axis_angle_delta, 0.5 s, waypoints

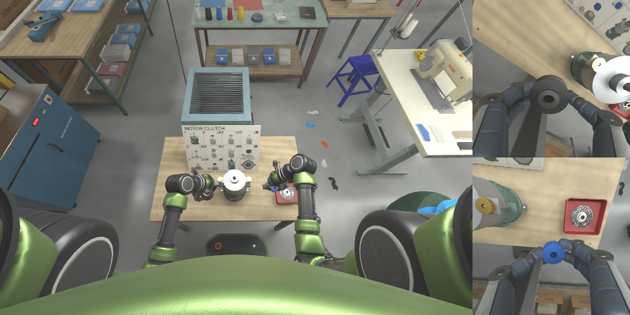R 373 -176 967, 1 0 -100, 18 -98 0, 22, tips 0 -18 145, 12 19 146, -12 23 147. L 344 131 982, 1 0 -100, 51 -86 0, 41, tips 0 28 145, 12 -30 146, -12 -30 146. Base. Head 0 63. Camera 94 0 1824, 45 0 -89, 0 -100 0

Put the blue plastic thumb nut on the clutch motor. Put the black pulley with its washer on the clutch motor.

right position: 0.8 -0.6 3.1; rotation: 0.01 0.13 0.99 3.8; gripper: 0.7; thumb: 0.0 2.0 -0.8; index: 0.0 -1.5 -0.5; middle: 0.0 -1.9 -0.6
left position: 7.0 -10.4 3.4; rotation: -0.84 0.53 -0.13 0.2; gripper: 2.7; thumb: 0.0 -2.0 -0.7; index: 0.0 1.8 -0.5; middle: 0.0 2.0 -0.5
base: 0.0 0.0 0.0
